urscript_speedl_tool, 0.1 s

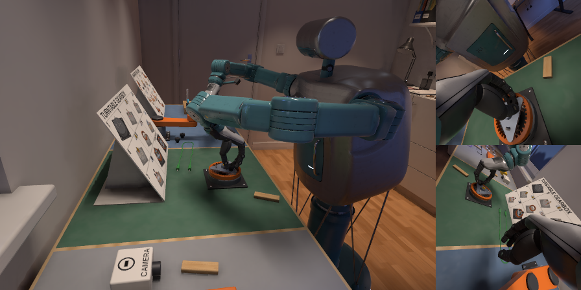R -19 307 1060, 0 100 0, -49 0 -87, 17, tips 15 31 125, 24 62 125, 6 63 125. L 61 373 737, 0 100 0, -87 0 -49, 16, tips 17 -31 124, 24 -62 126, 6 -62 125. Base. Camera 440, 2 38 92, 100 -5 0

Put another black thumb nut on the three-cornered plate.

speedl(in_tool([0.000, 0.000, 0.000, 0.00, 0.00, 0.00]), a=5) # right
rq_move(210) # right
set_thumb([0.000, 0.000, 0.000]) # right
set_index([0.000, 0.000, 0.000]) # right
set_middle([0.000, 0.000, 0.000]) # right
speedl(in_tool([0.000, 0.000, 0.000, -0.03, -0.02, 2.08]), a=5) # left
rq_move(253) # left
set_thumb([0.000, 0.000, 0.000]) # left
set_index([0.000, 0.000, 0.000]) # left
set_middle([0.000, 0.000, 0.000]) # left
set_base([0.000, 0.000, 0.00])
